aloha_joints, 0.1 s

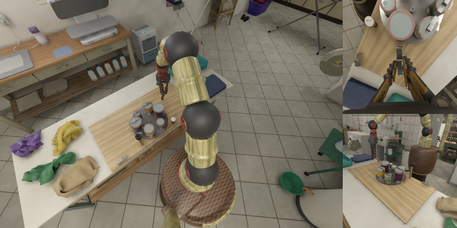R joints 21 29 27 80 0 43 34, 629 -224 194, 0 0 -100, 81 59 0, 17. Torso joints 327. Camera 35 148 1003, 42 -31 -85, -59 -80 0
[0.359, 0.505, 0.468, 1.404, -0.004, 0.758, 0.589, 0.13, 0.327]

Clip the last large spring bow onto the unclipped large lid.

[0.329, 0.442, 0.488, 1.470, -0.004, 0.737, 0.777, 0.06, 0.327]
